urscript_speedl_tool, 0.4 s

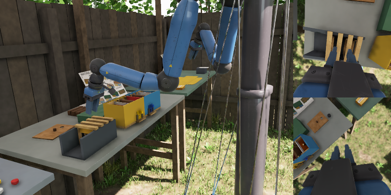R 314 162 1709, -27 85 46, 86 0 51, 19. L -286 332 1098, -27 95 15, 45 -1 89, 34. Base. Camera 505, -1 25 97, 100 6 0

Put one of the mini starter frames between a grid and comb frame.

speedl(in_tool([0.000, 0.000, 0.000, 0.00, 0.00, 0.00]), a=5) # right
rq_move(202) # right
speedl(in_tool([-0.010, -0.115, 0.035, 0.02, 0.00, -0.03]), a=5) # left
rq_move(164) # left
set_base([0.000, 0.000, 0.000])
